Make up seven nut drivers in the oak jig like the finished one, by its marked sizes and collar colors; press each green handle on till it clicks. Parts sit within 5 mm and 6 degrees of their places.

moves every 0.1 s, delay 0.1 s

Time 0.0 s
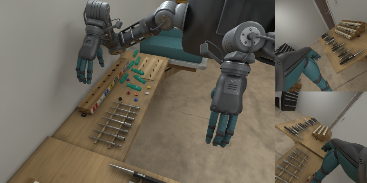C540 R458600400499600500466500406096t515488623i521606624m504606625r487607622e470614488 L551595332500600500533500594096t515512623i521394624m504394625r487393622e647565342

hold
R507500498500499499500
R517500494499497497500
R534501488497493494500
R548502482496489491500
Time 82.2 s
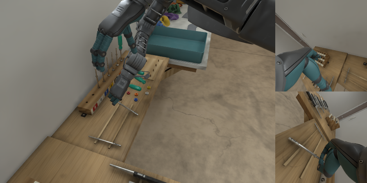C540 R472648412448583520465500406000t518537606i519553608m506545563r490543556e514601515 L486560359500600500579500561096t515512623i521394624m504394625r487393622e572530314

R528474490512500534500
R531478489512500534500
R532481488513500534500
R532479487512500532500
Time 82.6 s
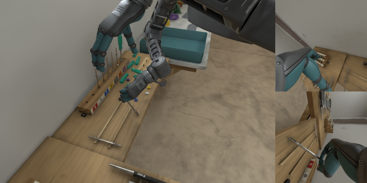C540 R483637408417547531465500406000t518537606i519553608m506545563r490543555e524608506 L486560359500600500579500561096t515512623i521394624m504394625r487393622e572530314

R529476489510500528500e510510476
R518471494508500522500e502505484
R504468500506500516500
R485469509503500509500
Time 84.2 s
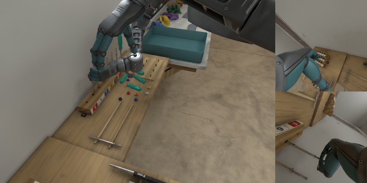C540 R442620429407510535465500406000t518537606i519553608m506545563r490543555e504591522 L486560359500600500579500561096t515512623i521394624m504394625r487393622e572530314

hold
hold
hold
R501501499
R500503499
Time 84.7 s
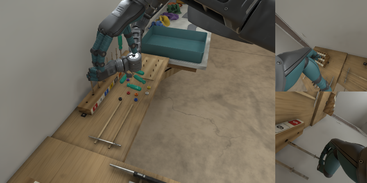C540 R441620430407510535465500406000t518537606i519553608m506545563r490543555e503590522 L486560359500600500579500561096t515512623i521394624m504394625r487393622e572530314

R500506499
R499506499
R500506499
R499505500
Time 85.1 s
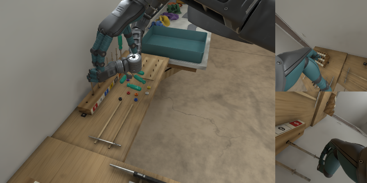C540 R441622429407510535465500406000t518537606i519553608m506545563r490543555e504591522 L486560359500600500579500561096t515512623i521394624m504394625r487393622e572530314

R500506500
R499506501
R499506501
R498505501
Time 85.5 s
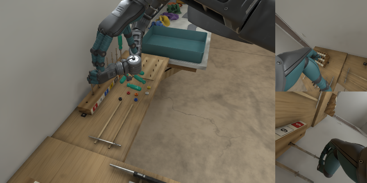C540 R441625429407510535465500406000t518537606i519553608m506545563r490543555e504592521 L486560359500600500579500561096t515512623i521394624m504394625r487393622e572530314

R498506501
R499506500
R499506500
R499506500
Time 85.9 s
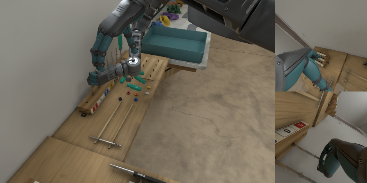C540 R440627429407510535465500406000t518537606i519553608m506545563r490543555e505592521 L486560359500600500579500561096t515512623i521394624m504394625r487393622e572530314

R499506500
R500505500
R500505500
hold
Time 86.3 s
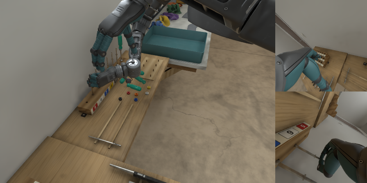C540 R440629429407510535465500406000t518537606i519553608m506545563r490543555e505593520 L486560359500600500579500561096t515512623i521394624m504394625r487393622e572530314

hold
R501500500
hold
hold
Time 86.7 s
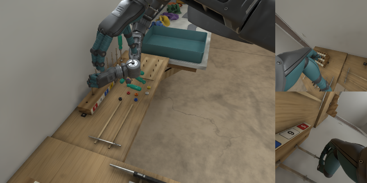C540 R440630429407510535465500406000t518537606i519553608m506545563r490543555e505593520 L486560359500600500579500561096t515512623i521394624m504394625r487393622e572530314

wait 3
Rt501503499i501496497
Rt500501500i500499500
Rt500498500i500502500
Rt500496500i499504500
Rt500494500i499508500m500500501r500500501
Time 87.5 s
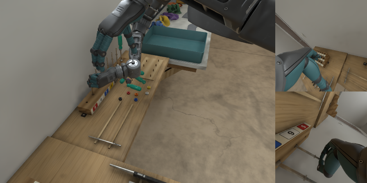C540 R440630429407510535465500406000t518536606i519554608m506545563r490543555e505593520 L486560359500600500579500561096t515512623i521394624m504394625r487393622e572530314

Rt500496500i499507500m500499506r500499505
Rt500499500m500498507r500498507
Rm500499507r500497507
Rm500500506r500499505
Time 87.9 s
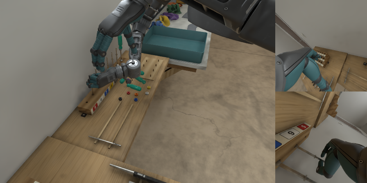C540 R440630429407510535465500406005t518533606i519561608m506543569r490541562e505593520 L486560359500600500579500561096t515512623i521394624m504394625r487393622e572530314

Rr500500504
R502499498
R511497492m500500501
R519496482498500496500m500500501
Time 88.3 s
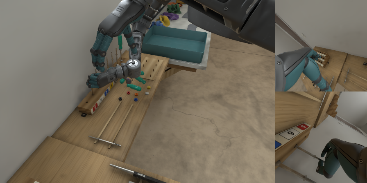C540 R441629428407510535465500406005t518533606i518561608m506543573r490541566e506594520 L486560359500600500579500561096t515512623i521394624m504394625r487393622e572530314

R522498469494500485500
R519500460490500474500
R512502457488500466500
R508505459487499462500
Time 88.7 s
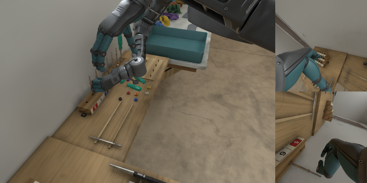C540 R449631414415541532465500406005t518533606i518561608m506543574r490541566e507600511 L486560359500600500579500561096t515512623i521394624m504394625r487393622e572530314

R503507461485499460500e487503475
R501510462485500460500
R499513461486500460500
R499517457486499461500
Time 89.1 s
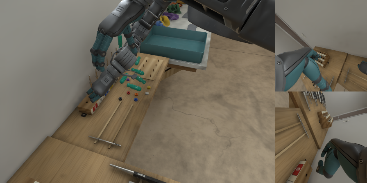C540 R451636398450584519465501406005t518533606i518561608m506543574r490541566e502601500 L486560359500600500579500561096t515512623i521394624m504394625r487393622e572530314

R498521453486499464500
R497526450488500468500
R497531449490500475500
R498533453493500482500
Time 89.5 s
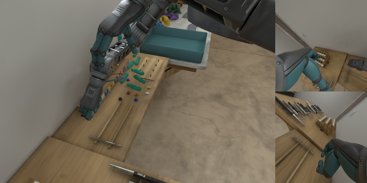C540 R451647378491600504466501406005t518533606i518561608m506543574r490541566e499601482 L486560359500600500579500561096t515512623i521394624m504394625r487393622e572530314

R499530467496500490500
R500523482
R500513495
R500505499
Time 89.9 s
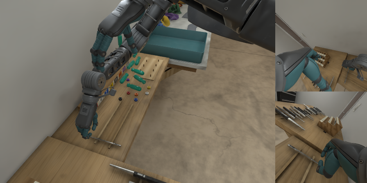C540 R451656369500600500466500406005t518533606i518561608m506543574r490541566e499601472 L486560359500600500579500561096t515512623i521394624m504394625r487393622e572530314

R500501501500500500500
hold
hold
R500503500
R499508500
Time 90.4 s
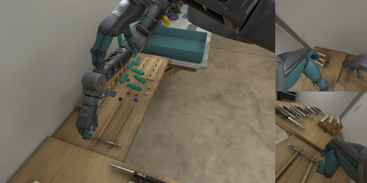C540 R451656369500600500466500406005t518533606i518561608m506543574r490541566e499601472 L486560359500600500579500561096t515512623i521394624m504394625r487393622e572530314

R500514499
R500517499
R500517500
R499513500
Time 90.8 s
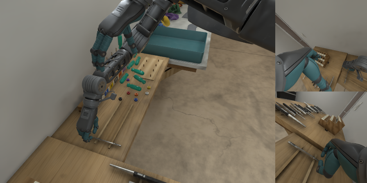C540 R451661369500600500466501406005t518533606i518561608m506543574r490541566e500601471 L486560359500600500579500561096t515512623i521394624m504394625r487393622e572530314

R500507500
hold
hold
R500500500
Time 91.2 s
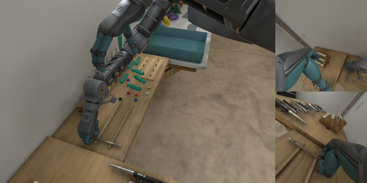C540 R451664369500600500466500406005t518533606i518561608m506543574r490541566e500602470 L486560359500600500579500561096t515512623i521394624m504394625r487393622e572530314

hold
Rt500505501i500495500
hold
Rt500504500i500495500
Ri501495500
Ri501495500
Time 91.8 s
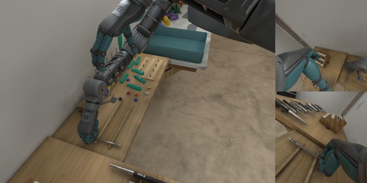C540 R451664369500600500466500406000t518537607i518556608m506543574r490541566e500602470 L486560359500600500579500561096t515512623i521394624m504394625r487393622e572530314

Rt500501500i501495499
Rt500499499i500499498
Rt500502498i500497498m500500498r500500499
Rm500500497r500500497
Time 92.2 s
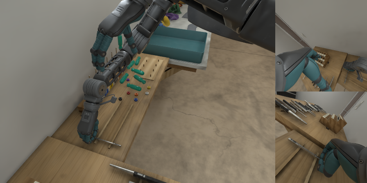C540 R451664369500600500466500406000t518537606i519553608m506543574r490541566e500602470 L486560359500600500579500561096t515512623i521394624m504394625r487393622e572530314

Rt500504498i500496498m500500497
Rt501505498i501495498m500500497r500500497
Rt501506497i501495497m500500497r500500497
Ri501494497m500500497
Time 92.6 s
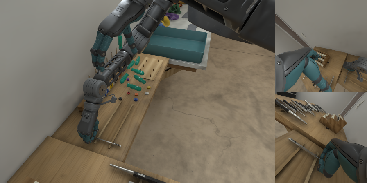C540 R451664369500600500466500406000t518537606i519553608m507543570r490541563e500602470 L486560359500600500579500561096t515512623i521394624m504394625r487393622e572530314

Rt500507497m500500497r500500497
R500499500500499502500m500500497r500500497
R501497500501500504500m500500497
R502492499504500510500m500500497r500501497
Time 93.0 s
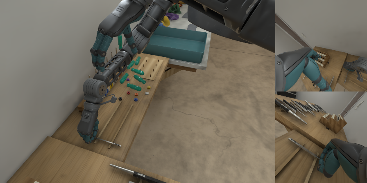C540 R451664369499600500466500406000t518537606i519553608m507543567r490541559e500602470 L486560359500600500579500561096t515512623i521394624m504394625r487393622e572530314

R504486499506500515500
R508478497508500522500
R511473497510500527500t501506497m500501498r500501499
R516469494511500531500
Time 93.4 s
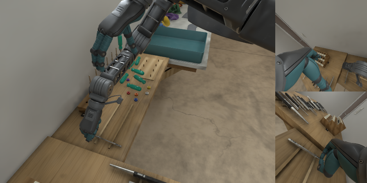C540 R452657369475596509466500406000t517537606i519553608m507543564r490542556e503604471 L486560359500600500579500561096t515512623i521394624m504394625r487393622e572530314

R519468493511500533500
R523469492511500534500
R526472490512500534500
R529477489512500533500
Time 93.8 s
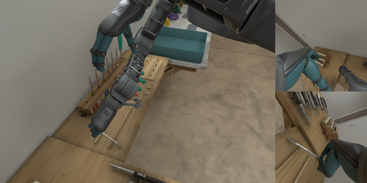C540 R458644366436574522466499406000t518537606i519553608m507544563r490542556e509606467 L486560359500600500579500561096t515512623i521394624m504394625r487393622e572530314

R532480488512500533500
R533480489511500532500
R531478489511500530500
R524473495509500524500
